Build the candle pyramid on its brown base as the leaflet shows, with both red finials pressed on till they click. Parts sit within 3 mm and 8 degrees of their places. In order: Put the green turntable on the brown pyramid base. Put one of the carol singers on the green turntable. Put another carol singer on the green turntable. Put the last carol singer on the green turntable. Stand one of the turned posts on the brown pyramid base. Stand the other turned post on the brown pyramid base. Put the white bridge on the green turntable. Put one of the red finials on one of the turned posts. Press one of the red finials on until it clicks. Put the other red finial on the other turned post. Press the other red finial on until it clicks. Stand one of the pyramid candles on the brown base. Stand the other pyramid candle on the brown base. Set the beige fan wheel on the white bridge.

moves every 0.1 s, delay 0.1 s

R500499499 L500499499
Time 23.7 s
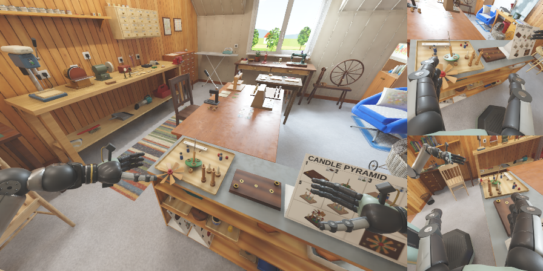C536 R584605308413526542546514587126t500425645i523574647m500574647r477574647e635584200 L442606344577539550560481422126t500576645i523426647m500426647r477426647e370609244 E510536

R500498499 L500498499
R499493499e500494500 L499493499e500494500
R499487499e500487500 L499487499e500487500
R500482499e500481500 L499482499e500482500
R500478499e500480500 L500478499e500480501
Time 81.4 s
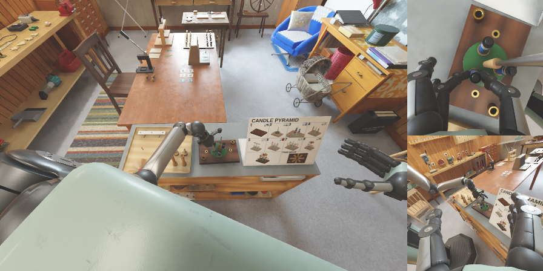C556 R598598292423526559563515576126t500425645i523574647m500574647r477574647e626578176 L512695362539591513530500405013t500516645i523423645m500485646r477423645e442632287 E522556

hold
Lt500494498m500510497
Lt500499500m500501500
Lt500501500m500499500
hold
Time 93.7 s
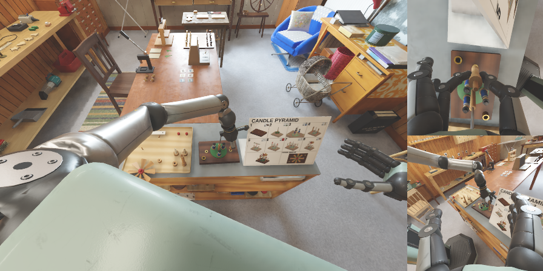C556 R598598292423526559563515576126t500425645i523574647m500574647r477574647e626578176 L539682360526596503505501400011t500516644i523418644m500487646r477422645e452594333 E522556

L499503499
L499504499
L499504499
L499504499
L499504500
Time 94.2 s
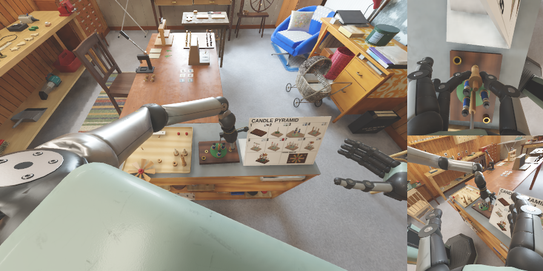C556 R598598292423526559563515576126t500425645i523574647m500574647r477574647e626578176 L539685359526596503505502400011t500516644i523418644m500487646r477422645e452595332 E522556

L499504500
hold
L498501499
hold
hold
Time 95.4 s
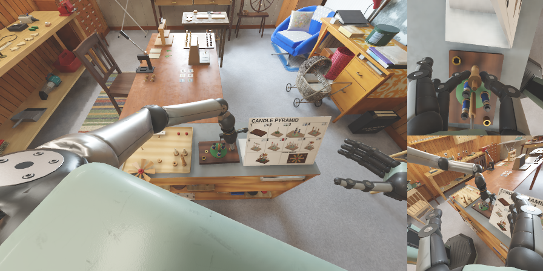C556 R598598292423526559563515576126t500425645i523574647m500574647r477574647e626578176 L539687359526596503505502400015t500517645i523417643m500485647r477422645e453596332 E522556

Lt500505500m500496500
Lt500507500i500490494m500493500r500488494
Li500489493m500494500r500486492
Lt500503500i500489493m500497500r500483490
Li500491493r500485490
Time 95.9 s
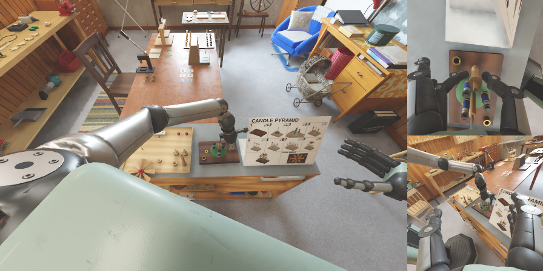C556 R598598292423526559563515576126t500425645i523574647m500574647r477574647e626578176 L539687359526596503505502400026t500523644i523411640m500479646r477414641e453596332 E522556

Li500492493r500489492
Li500496496
Lr500497497
hold
L499496499
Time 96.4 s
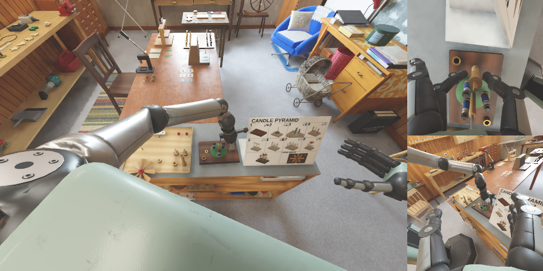C556 R598598292423526559563515576126t500425645i523574647m500574647r477574647e626578176 L539687359526596503505502400027t500524644i523405636m500478646r477399630e453596332 E522556

L499491499501498498500r500499499
L498483499503495495500
L497472498505492493500i500495496
L497463498506489491500
L498460497506488490500
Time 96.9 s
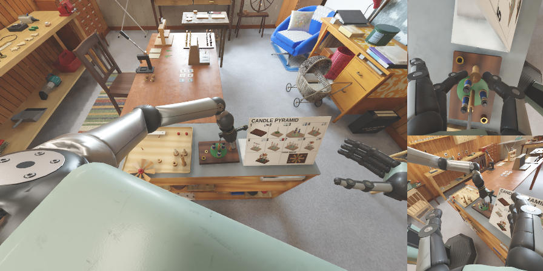C556 R598598292423526559563515576126t500425645i523574647m500574647r477574647e626578176 L539677359533594511515507401027t500524644i523404635m500478646r477398629e441597332 E522556

L498460497507488489500i500496497
L496463497507488490500i500496496e476509491
L491467495505488491500e479517485
L483476493503488493500e480521480
L475485491502488495500t500503500m500496500e480524475
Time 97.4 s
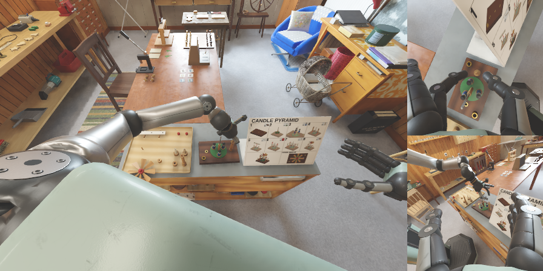C556 R598598292423526559563515576126t500425645i523574647m500574647r477574647e626578176 L537658358544585529537512408027t500524644i523399631m500478646r477398629e430600328 E522556

L466495489500487497500i500499499e478526470
L459503487498487499500m500497500e481532461
L455508486497487500500e485538450
L453510485496488500500e490537443
L452512484496488501500e494533441
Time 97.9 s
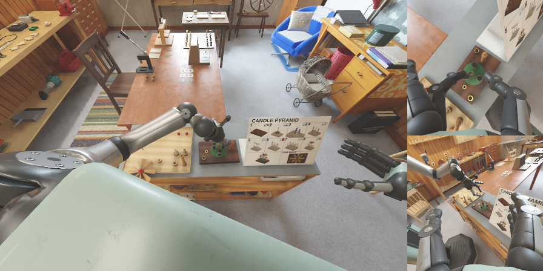C556 R598598292423526559563515576126t500425645i523574647m500574647r477574647e626578176 L518656353539584538559509419033t500526644i523398629m500475646r477398629e419616309 E522556

L452512485496487501500e498527442
L452512485496487501500e500522444
L451512485496487501500e498516448
L452512484496487501500e494509453
L452512484496487501500e487502458
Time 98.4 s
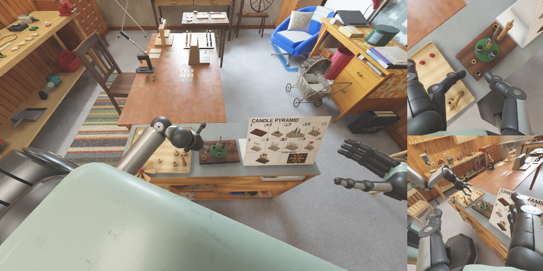C556 R598598293423526559563515576126t500425645i523574647m500574647r477574647e626578177 L491662345529587540576504435034t500527644i523398629m500475646r477398629e415630278 E522556

L451513485496487500500e481497461
L458514487495489501500e489498468
L470516491494492502500e504502481
L484515496495496501500e508503492
L494510498497498501500
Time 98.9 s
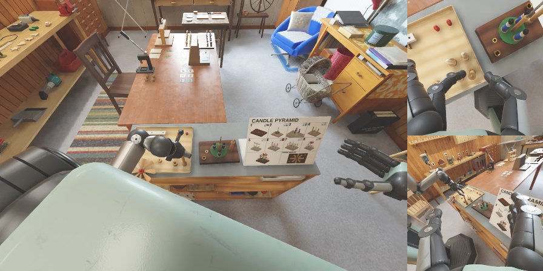C556 R598598293423526559563514576126t500425645i523574647m500574647r477574647e627578177 L468671338519591536588500453034t500527644i523398629m500475646r477398629e411630259 E522556

L498505499
hold
hold
hold
hold
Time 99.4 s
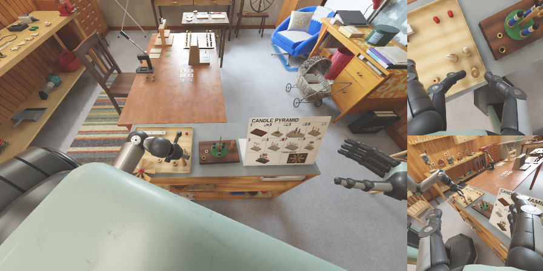C556 R598598293423526559563515576126t500425645i523574647m500574647r477574647e626578177 L467672338518592535589500454034t500527644i523398629m500475646r477398629e411630258 E522556

hold
L499502500499500500500e497499504
L500506499e494497503
L500514499499500500500
L499521499
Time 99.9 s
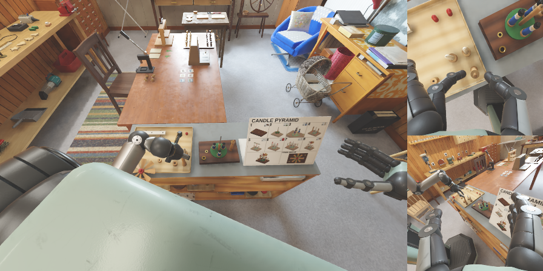C556 R598598293423526559563515576126t500425645i523574647m500574647r477574647e626578177 L467674338518592534589500454034t500527644i523398629m500475646r477398629e410630259 E522556

L499524498
L499523498500500500500
L498517499
L498510499
L498505500
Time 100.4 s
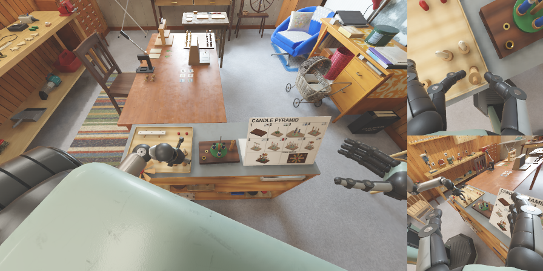C556 R598598293423526559563515576126t500425645i523574647m500574647r477574647e626578177 L467686337517593533589500454034t500527644i523398629m500475646r477398629e405627253 E522556

hold
L499499499500500500500
Lt500499500m500501500
Lt500496500m500505500
hold
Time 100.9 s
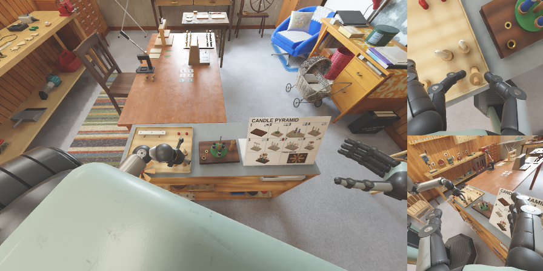C556 R598598293423526559563515576126t500425645i523574647m500574647r477574647e626578177 L467687337517593533589500454032t500526644i523398629m500476646r477398629e404627253 E522556

Lt500496500m500505500
Lt500496500m500505500
Lt500496500m500505500
Lm500505500
Lt500496500m500505500
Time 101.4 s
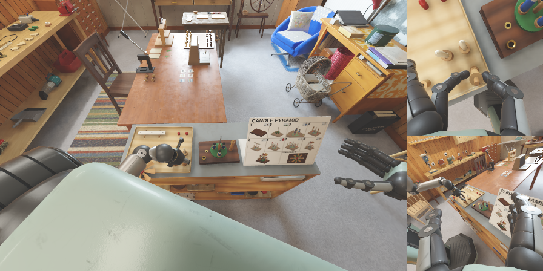C556 R598598293423526559563515576126t500425645i523574647m500574647r477574647e626578177 L467687337517593533589500454018t500520644i523398629m500484646r477398629e404627253 E522556

Lm500505500
Lt500496500m500505500
Lt500499500m500504499
Lt500493497i500503503m500513494r500504503
Lt500487494i500505504m500522489r500506505
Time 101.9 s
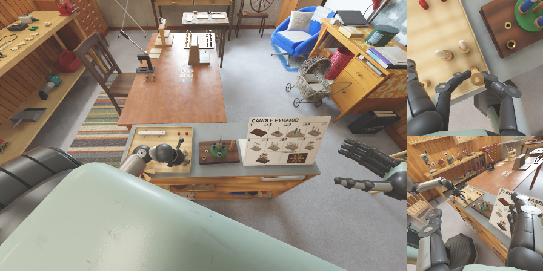C556 R598598293423526559563515576126t500425645i523574647m500574647r477574647e626578177 L467687337517593533589500454014t500518645i523398629m500487647r477398629e404627253 E522556

Lt500484493i500506505m500524487r500506505
Li500506505r500506505
Li500506505r500506505
Li500507505r500507505
Li500507504r500507504
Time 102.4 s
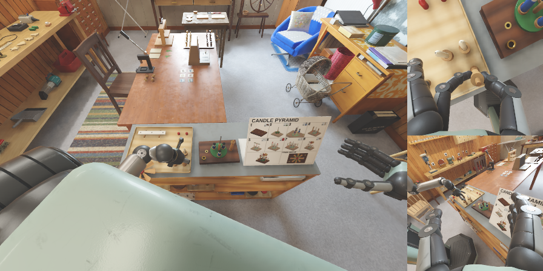C556 R598598293423526559563515576126t500425645i523574647m500574647r477574647e626578177 L467687337517593533589500454011t500517644i523406636m500488646r477406636e404627253 E522556

Li500507504r500507504
Li500507504m500523489r500507504
Li500507504r500507504
L500500499i500507504r500507504
Li500507503r500506503
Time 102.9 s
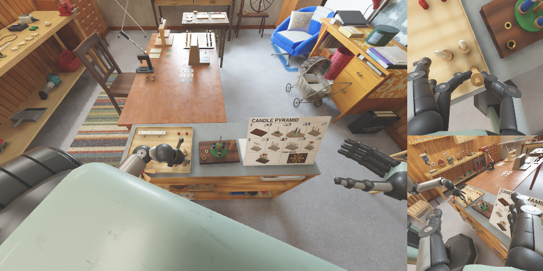C556 R598598293423526559563515576126t500425645i523574647m500574647r477574647e626578177 L467687337517593533589500454011t500517644i523416642m500488646r477417643e404627253 E522556

hold
hold
L500497499
L499494499
L499489500
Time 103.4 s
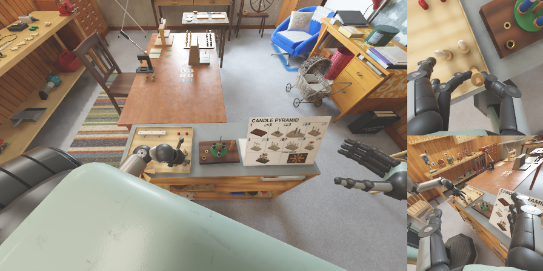C556 R598598293423526559563515576126t500425645i523574647m500574647r477574647e626578177 L467686337517593533589500454011t500517644i523422645m500488646r477422645e404627253 E522556

L500484500
L503477502e532514506
L508475506e535515523
L522484515e527510542
L535496524e529507546
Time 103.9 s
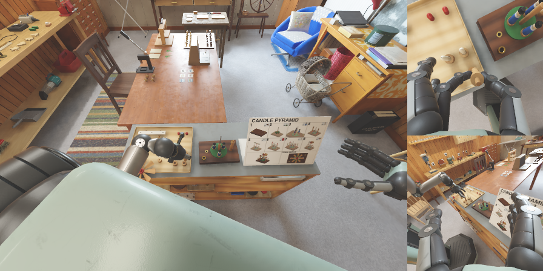C556 R598598293423526559563515576126t500425645i523574647m500574647r477574647e626578177 L471675340518592534589500454011t500517644i523422645m500488646r477422645e415632256 E522556

L541502528499500500500e544508532
L543502527499500500500e547506520
L545502526e537502519
L542502525500500500500e522499522
L532506519500500499500e505496521
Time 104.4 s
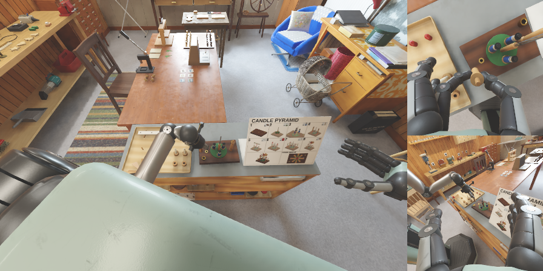C556 R598598293423526559563515576126t500425645i523574647m500574647r477574647e626578177 L496677355517593531589499454011t500517644i523422645m500488646r477422645e437635275 E522556

L518510512e493495517
L506509506e490497509
L500505502e494499501
Le497500497
hold
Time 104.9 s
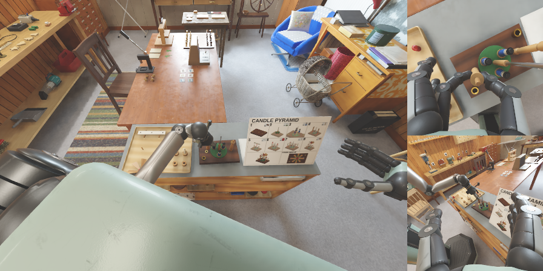C556 R598598292423526559563515576126t500425645i523574647m500574647r477574647e626578176 L502681359518593531589498454011t500517644i523422645m500488646r477422645e436634279 E522556

L499499499
hold
hold
hold
hold
hold
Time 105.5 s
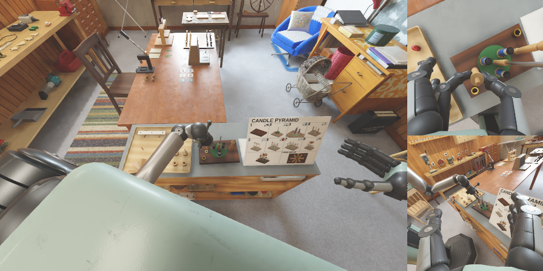C556 R598598293423526559563515576126t500425645i523574647m500574647r477574647e626578177 L502681359518593531589498454011t500517644i523422645m500488646r477422645e435634278 E522556

L498500499
L497500498
L497501497
L496501496
L496501496
L496501497501500500500
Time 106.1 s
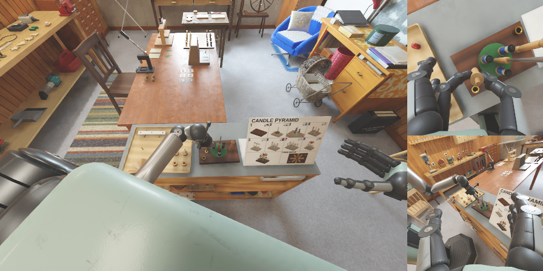C556 R598598293423526559563515576126t500425645i523574647m500574647r477574647e626578176 L501682358518593531589498454011t500517644i523422645m500488646r477422645e434634277 E522556

L497502498
L497503499
L498503499
L498503499
L499503499
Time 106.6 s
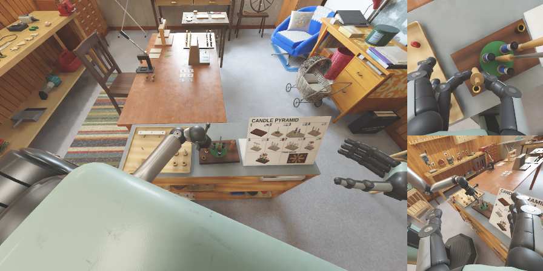C556 R598598293423526559563515576126t500425645i523574647m500574647r477574647e626578176 L500683357518593532589499454011t500517644i523422645m500488646r477422645e430634277 E522556

L499504499
L499504500
L499504500
L499504500
L499504499
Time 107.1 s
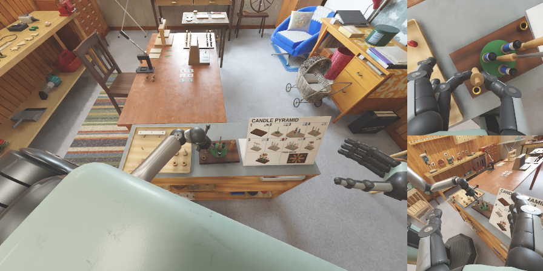C556 R598598293423526559563515576126t500425645i523574647m500574647r477574647e626578176 L500686357518593532589499454011t500517644i523422645m500488646r477422645e428633279 E522556

L499502499
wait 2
Lt500492497m500512495
Lt500501500m500501500
Lm500499500
Lt500501500
hold
Lt500501500i500498499m500499500r500498499
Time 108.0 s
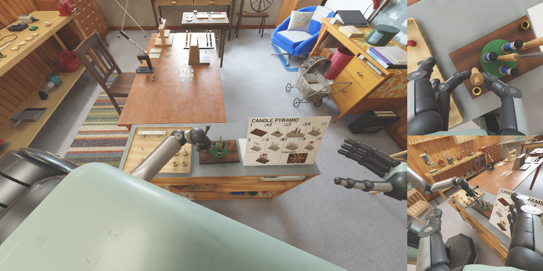C556 R598598293423526559563515576126t500425645i523574647m500574647r477574647e626578176 L500687357518593532589499454015t500519644i523422645m500486646r477422645e427633279 E522556

Lt500505500i500495498m500494500r500496498
Lt500507500i500486493m500491499r500487493
Lt500505501i500484491m500493500r500484491
Lt500502500i500487491m500497500r500485490
L499496500t500499501i500488491r500489492
L498489500t500499500r500495496
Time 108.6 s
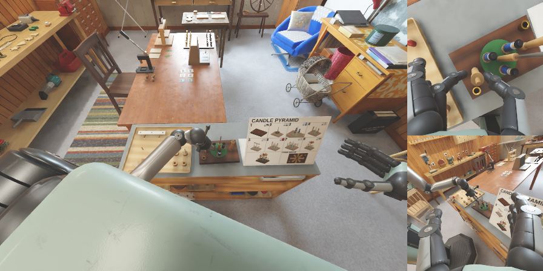C556 R598598293423526559563515576126t500425645i523574647m500574647r477574647e626578177 L500687357518593532589499454028t500524645i523406635m500479646r477404635e428633279 E522556

L499484499r500493494
L499482499i500497498r500496496
L499486499r500497497
Li500499499r500498498
Lr500496496
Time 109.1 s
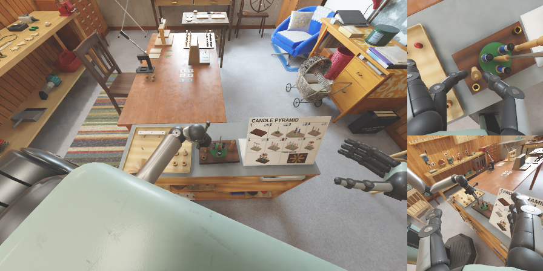C556 R598598293423526559563515576126t500425645i523574647m500574647r477574647e626578177 L500680357518593532589499454027t500524645i523397629m500479646r477400632e434635275 E522556

Lr500496496
L499499500i500497497
Lt500502501i500498498m500497501r500498498
Lt500515505i500504503m500485504r500504503
Lt500530505i500515510m500471504r500511508
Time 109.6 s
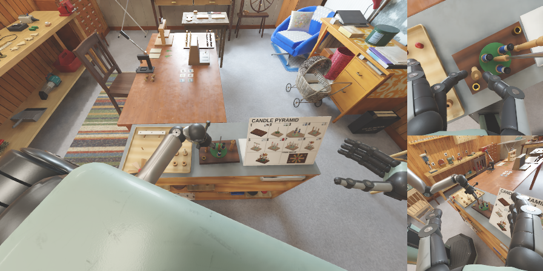C556 R598598293423526559563515576126t500425645i523574647m500574647r477574647e626578177 L500679357518593532589499454029t500524645i523401632m500477647r477401632e435635275 E522556

Lt500544501i500522513m500456501r500518511
Lt500541496i500518509m500460497r500514508
Lt500527495r500508503
Lt500514496
Lt500507498i500500499r500497498
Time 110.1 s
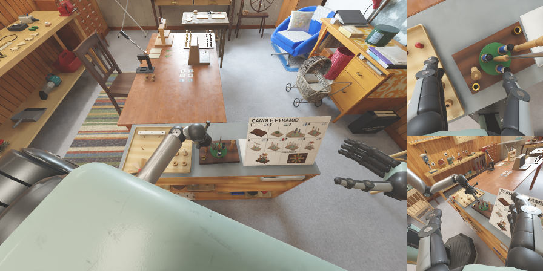C556 R598598293423526559563515576126t500425645i523574647m500574647r477574647e626578177 L500679357518593532589499454122t500569647i523426648m500429648r477424647e435635275 E522556

Lm500499499
Lt500502499r500495497
Lr500495497e506502490
L499499500r500495497e510503483
Lr500495497e510503483
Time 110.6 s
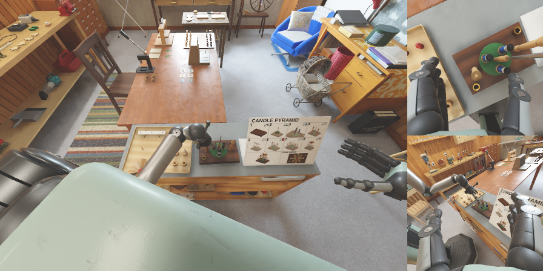C556 R598598292423526559563515576126t500425645i523574647m500574647r477574647e626578176 L500680357518593532589499454126t500575645i523426647m500426647r477426649e438636271 E522556

Lr500495497e507502486
Lr500495497e505502488
Lr500495497e505501490
Lr500495497e504501492
L499499500r500495497e504501493
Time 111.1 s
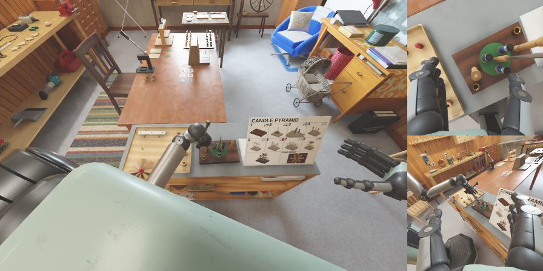C556 R598598293423526559563515576126t500425645i523574647m500574647r477574647e626578177 L500680357518593532589498454126t500575645i523426647m500426647r477427649e441637265 E522556

Lr500495496e505500494
Le506500495
Le506500497
Le506500498
L499499500e508500499
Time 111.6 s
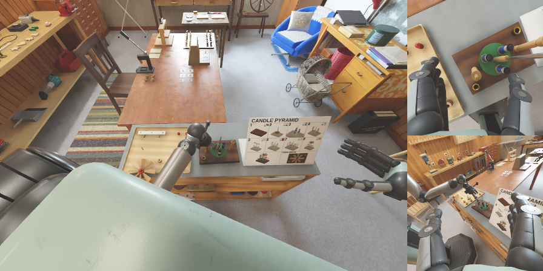C556 R598598293423526559563515576126t500425645i523574647m500574647r477574647e626578177 L500680357518593532589498454126t500575645i523426647m500426647r477427649e446637261 E522556

L498498498t500497500i500503500m500503500r500502498e505500499
L497494494t500493500i500507500m500507500r500506498e498500499
L494489489t500491500i500509500m500509500r500510498
L490484484t500490500i500510500m500510500r500507498
L485483483500502501500t500490500i500510500m500510500r500507499
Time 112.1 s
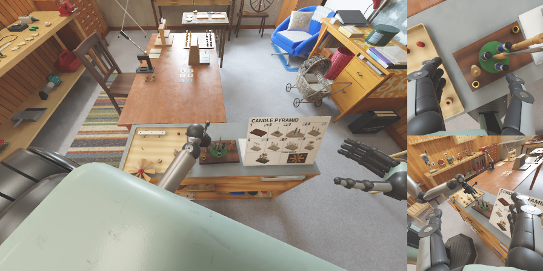C556 R598598293423526559563515576126t500425645i523574647m500574647r477574647e626578177 L499677354518593532589499454118t500569645i523433647m500433647r477434648e446637259 E522556

L479488491500505501500t500492500i500511500m500511500r500508500
L474496502499508502500t500494500i500511500m500511500r500510500
L470503511499510503500t500494500i500511500m500511500r500511500
L466507517499511504500t500494500i500511500m500511500r500510500
L465508519499511504500t500493500i500511500m500511500r500511500
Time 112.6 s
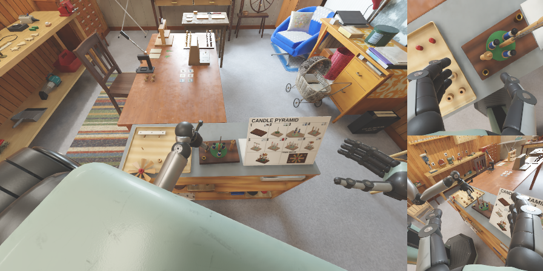C556 R598598293423526559563515576126t500425645i523574647m500574647r477574647e626578177 L487673353519594529583501444091t500558646i523449647m500449647r477447647e449636253 E522556

L464508518499512504500t500492499i500511500m500511500r500511500
L464508518499512504500t500491499i500511500m500512500r500511500
L465507517499512504500t500490500i500512500m500512500r500511500
L465507518499512504500t500490500i500512500m500512500r500511500
L465507518499511504500t500490500i500506500m500505500r500511500
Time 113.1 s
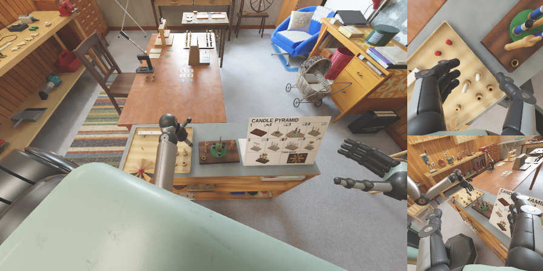C556 R598598293423526559563515576126t500425645i523574647m500574647r477574647e626578177 L469678362519596522568504426065t500548645i523465647m500465647r477463647e460635261 E522556

L464508518499511504500t500490500i500505500m500505500r500506500
L465508518499511504500t500490500r500505500
L465507518498512504500t500489500
L465507517498512504500t500498499i500503499m500503499r500503499
L465507517499512504500t500493498i500505499m500505499r500505499
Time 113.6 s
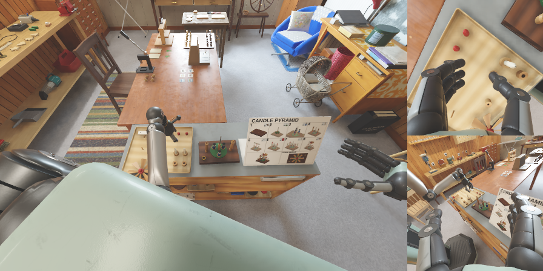C556 R598598293423526559563515576126t500425645i523574647m500574647r477574647e626578176 L450682372517597515549505413043t500534645i523473647m500473647r477473647e458634276 E522556

L465508517499512504500t500497500i500500499m500501500r500500499
L466507517499511503500t500499500i500499500r500499500
L466507517499511503500t500494499i500502499m500501499r500502499
L466508517499512504500t500498500i500499500m500498500r500499500
L465508517499512504500t500498500i500501500m500500499r500501500
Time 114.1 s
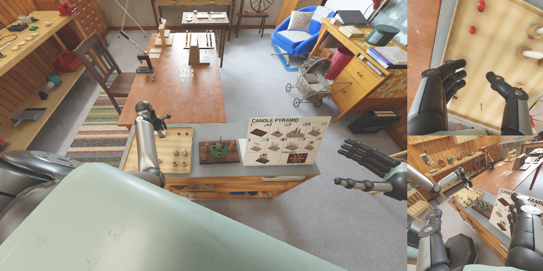C556 R598598292423526559563515576126t500425645i523574647m500574647r477574647e626578176 L432687381513599509528505404036t500530645i523475646m500476646r477475646e449631290 E522556

L466507517500511503500i500498501m500498501r500498501
L466507517500511503500
L466508517499512504500
L472509514499510503500
L483512507500505502500
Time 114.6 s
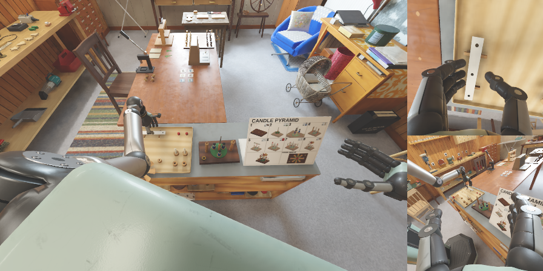C556 R598598292423526559563515576126t500425645i523574647m500574647r477574647e626578176 L412692392508600504503504400036t500528644i523474647m500474647r477474647e431622306 E522556

L493511502500502501500
L498506500
L500501500
hold
hold
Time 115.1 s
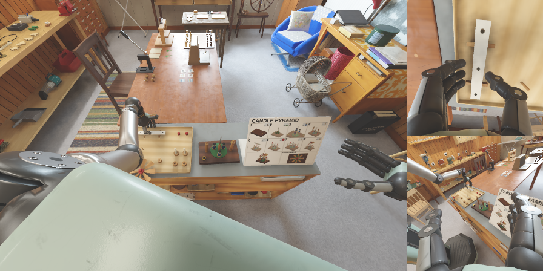C556 R598598292423526559563515576126t500425645i523574647m500574647r477574647e626578176 L409696393507600503499504400036t500528644i523474647m500474647r477474647e429620307 E522556

hold
L500502498
L501505497
L502509496501501500500
L502512496
L501512497
